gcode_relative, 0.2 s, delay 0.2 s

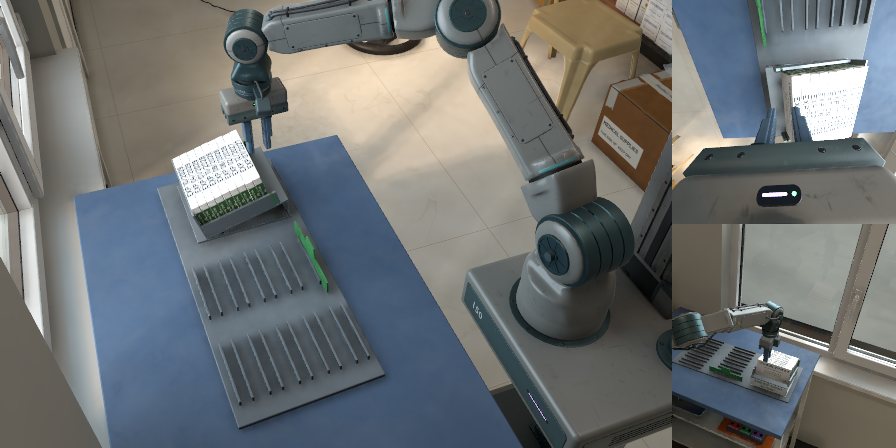R 452 -451 170, 0 -1 -100, 100 5 0, 22. Base. Camera 648 541 976, -23 -66 -71, -94 34 0

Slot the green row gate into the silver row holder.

G91 G1 X-10.3 Y44.2 Z-15.6
